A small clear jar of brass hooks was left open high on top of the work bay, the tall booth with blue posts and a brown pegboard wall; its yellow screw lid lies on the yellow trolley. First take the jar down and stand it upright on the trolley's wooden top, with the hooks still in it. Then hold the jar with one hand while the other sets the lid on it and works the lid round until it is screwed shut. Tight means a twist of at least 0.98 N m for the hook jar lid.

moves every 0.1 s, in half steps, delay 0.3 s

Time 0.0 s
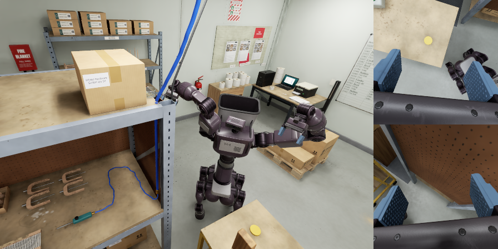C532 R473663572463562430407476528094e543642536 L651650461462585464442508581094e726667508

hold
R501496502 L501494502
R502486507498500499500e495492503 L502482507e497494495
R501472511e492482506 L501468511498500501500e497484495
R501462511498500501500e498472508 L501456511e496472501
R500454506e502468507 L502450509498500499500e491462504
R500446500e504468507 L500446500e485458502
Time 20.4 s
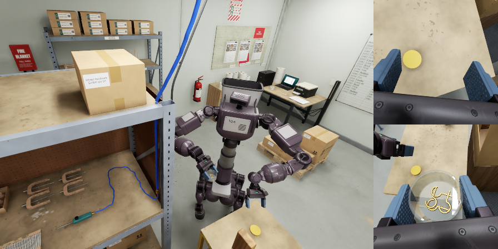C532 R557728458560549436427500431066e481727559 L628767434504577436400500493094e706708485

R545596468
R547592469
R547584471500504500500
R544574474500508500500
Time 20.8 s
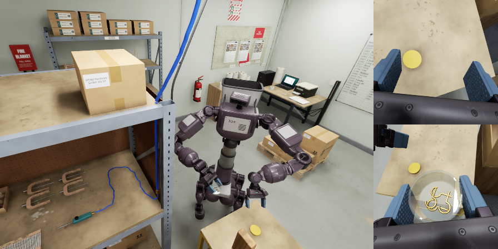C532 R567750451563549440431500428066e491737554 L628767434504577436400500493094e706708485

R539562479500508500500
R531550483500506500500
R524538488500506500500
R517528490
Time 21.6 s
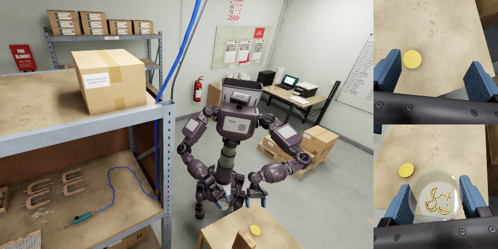C532 R581775442559549436426500432066e510750547 L628767434504577436400500493094e706708485

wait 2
R500508500 L500508500e503518505
R500520500e505520503 L500520500e505550512
R500536500e507538504 L500536500e506574516
R500548500e505548503 L500548500e506584516
R500556500e505552503 L500556500e502586515
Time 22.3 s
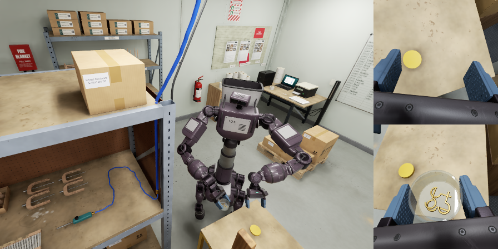C532 R581775442559548436426500432066e510751547 L627768434504577436400500493094e706709485

R500552500e503550503 L500552500e503576511
R499546502e500548500 L500546500e502566507
R499542502502500501500e498548499 L500542500e503562503
R500544500e498550499 L500544500e504564501
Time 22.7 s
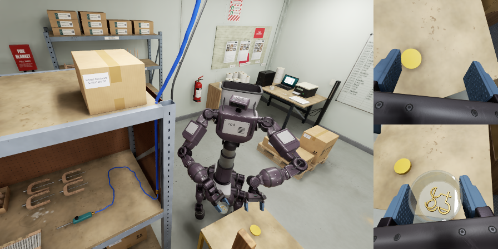C532 R582785442559549436426500432066e512760548 L627778435504577436400500493094e707726488

R500542500e498552499 L500542500502500501500e502564501
R500542500e498554499 L500544500e502566501
R500542500e498554499 L500542500e502566499
R500540500e497554497 L500542500e502566499
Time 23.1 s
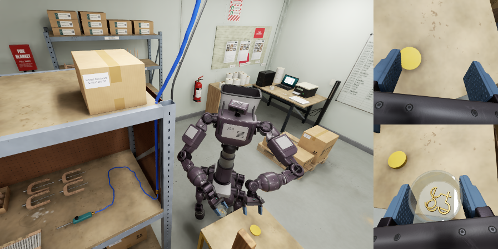C532 R581795442559549436426501432066e512771548 L628788435504577436400500494094e707740489

R501534498e497554497 L501536498e502566499
R501526498e497554497 L500528500498500499500e503566497
R501512498498500499500e497544497 Le503554497
R501498498e498522499 L501500498
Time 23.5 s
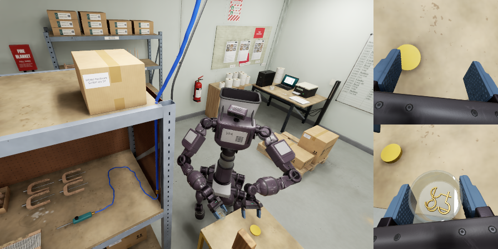C532 R581804442559549436426501432066e511783548 L628797435504577437400500494094e708754489

R500494500 L501494498
hold
L499506502500500500500
hold
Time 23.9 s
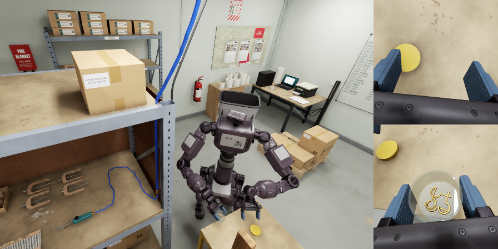C532 R581807442559549436426500433066e510791547 L628800434504577436400500494094e708765488

R502506499500502500500 L497504503502498501500
R504520493500504500500 L493506511508494502500
R508538486500508500500 L488514515514490504500
R511550480498510499500 L483520518517486505500
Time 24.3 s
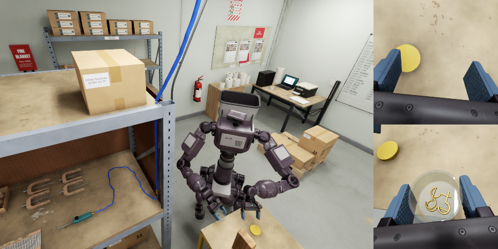C532 R581807442559549436426500433066e511791547 L627800434504577436400500494094e708765488

R509554482498510499500 L479520524522484504500
R505552487500508500500 L477520525524482504500e467506491
R504546493 L475520525524482504500e470498488
R501536498500502500500 L479518524522484504500e474498489
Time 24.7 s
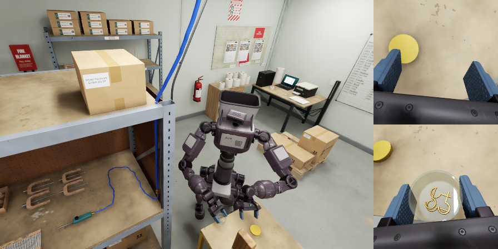C532 R583814439556548432423500436066e516794547 L625802437506582443401499487094e705767488

R500526500 L482516520519486505500e480496491
L485514517515488504500e484492490
L488510513512492503500e487494493
hold
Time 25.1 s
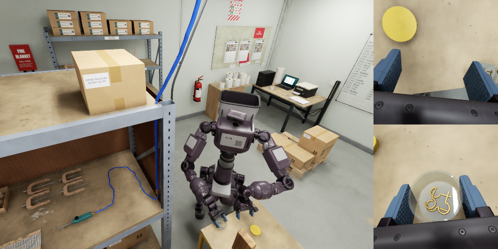C532 R584824437553548430421500439066e520796547 L620806442510591459404499474094e698768486

hold
hold
R500502500
R500508500
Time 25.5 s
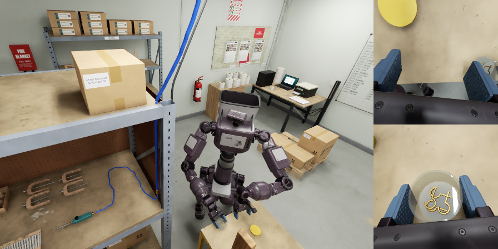C532 R584825437553548430421500439066e520796547 L618808445511594467405499468094e696767485

R501510502
R501512502
R500512500
R500500500
hold
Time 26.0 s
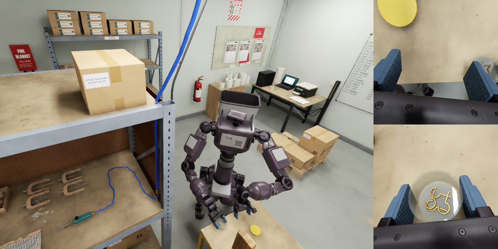C532 R584826437553548430421500439066e521796547 L618808445510594467405499468094e696767485

hold
hold
hold
hold
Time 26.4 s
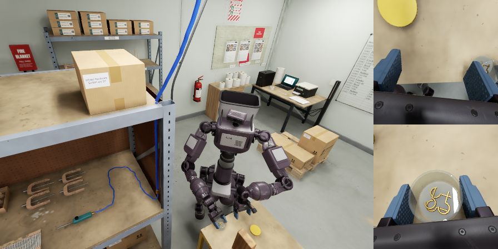C532 R584827437553548430421500439066e521796547 L618809445510594467405499468094e696767485

R500500500500500500524
hold
hold
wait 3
R500500500498500499500
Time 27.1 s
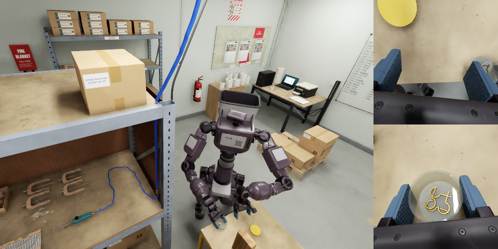C532 R584827437553548430421500439068e521796547 L618808445510594467405499468094e696767485

R497500503495502497500
R494500507489504493500 L498500499
R491500512482506489500 L484504498506496502500
R490500514479508486500 L466508495511492505500
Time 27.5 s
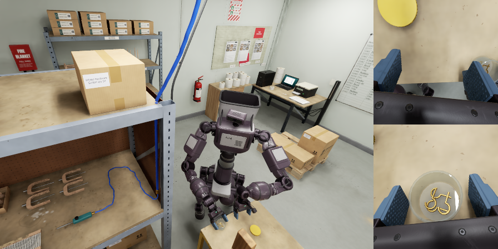C532 R584827437554547430421500439090e521796547 L618808445510594467405499468094e696767485

R489502518475510483500 L450510493515490506500
R487500517473510483500 L440512493517488506500
R487500517475510485500 L428514490520486509500
R486500515477508486500 L421518488522486510500
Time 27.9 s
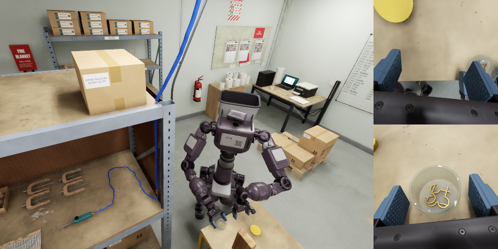C532 R582827439554535423418499443090e520799553 L614809445510595472406499465094e692768484

R490500516479508486500 L423518486520488509500
R489498512482506489500 L429518486516492508500
R497502512487504493500 L441516487513496507500
R496498507489504493500 L452514487509498506500
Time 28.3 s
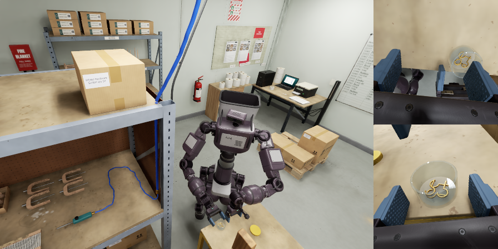C532 R580827443551514415414499448090e516799556 L600813442506599487410500456094e676769483

L462514488507500504500
L471510491505500503500
L483504494
R500502500 L494502498
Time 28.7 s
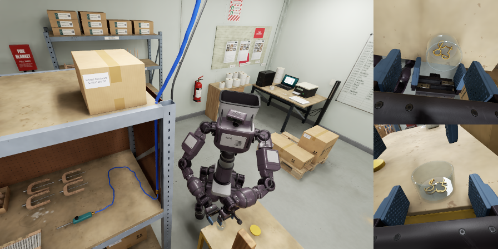C532 R579826445548501412412500452090e514798557 L587816440501600498412500452094e661768483

hold
hold
L501516502
L502530507
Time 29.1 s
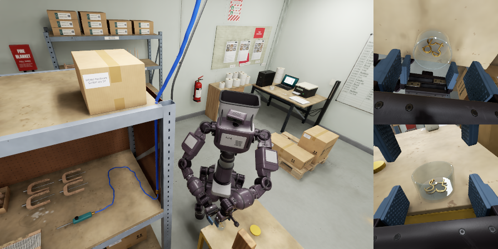C532 R578826445548500412412500452090e514798557 L582817438500600500412500452094e656767483

L502538509
L502536507
L502530507
L502522507
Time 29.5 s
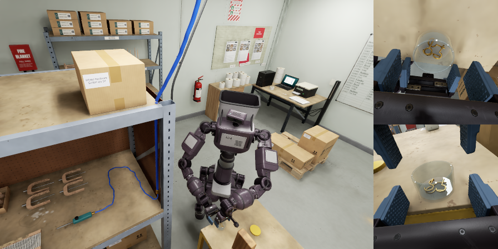C532 R578827445548500412412500452090e514798557 L583821439500600500412500452094e656769484

hold
hold
hold
L500500500500500500460
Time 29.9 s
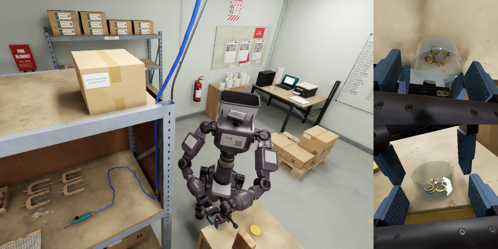C532 R578826445548500412412500452090e514798557 L583827440500600500412500452094e656771485

hold
hold
hold
hold
hold
